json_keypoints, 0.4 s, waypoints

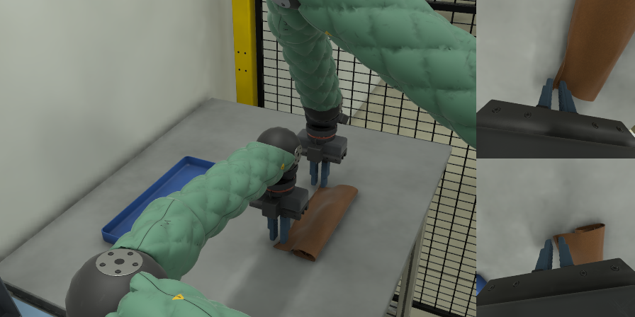R 591 -588 23, 0 0 -100, -100 8 0, 13. L 610 -365 23, 0 -1 -100, -100 9 0, 13. Base. Camera 298 464 766, 37 -77 -53, -91 -41 -4
{"right": {"points": [591.6, -588.7, 143.1, 608.0, -589.7, 23.0, 575.0, -587.0, 23.1]}, "left": {"points": [610.6, -364.4, 143.4, 593.9, -363.5, 23.4, 626.8, -366.5, 23.4]}, "base": [0.0, 0.0, 0.000]}

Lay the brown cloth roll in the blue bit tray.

{"right": {"points": [598.6, -588.9, 151.4, 615.3, -590.1, 31.4, 582.3, -587.4, 31.3]}, "left": {"points": [618.2, -365.3, 151.1, 601.3, -364.4, 31.2, 634.3, -367.2, 31.1]}, "base": [-0.1, -0.1, 0.000]}
